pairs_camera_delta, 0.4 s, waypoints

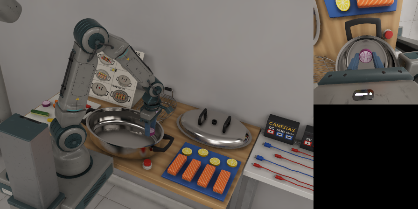R -29 112 1537, -6 83 56, -46 47 -75, 40. Base. Camera 1067, 4 -83 -56

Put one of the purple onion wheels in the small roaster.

position x=-2 y=+32 z=+22 rotation rx=+0.3 ry=+0.0 rz=-0.8 grip=-4 | base forward=+0 left=+0 turn_left=+0.0
